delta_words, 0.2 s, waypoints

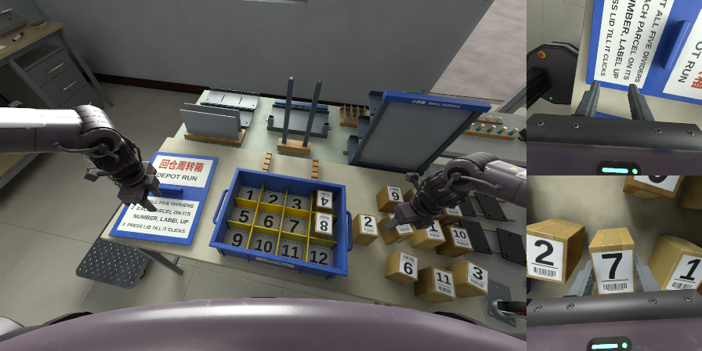R 431 635 262, 0 100 0, 99 0 15, 51. L -325 551 304, 0 100 0, 0 0 100, 40. Base. Head 0 54. Camera 1514, 0 81 58, 100 0 0

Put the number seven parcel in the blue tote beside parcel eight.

R up 50 near 1 tipaway 0 close 4 L right 0 tipaway 0 B500500500
